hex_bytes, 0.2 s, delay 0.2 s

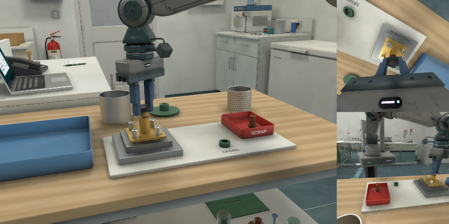R -68 219 702, 0 100 0, -68 0 -73, 30. Base. Camera 333, -1 31 95, 100 3 0

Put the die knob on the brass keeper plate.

7FF7FF80D7F881BB78FFF800800800
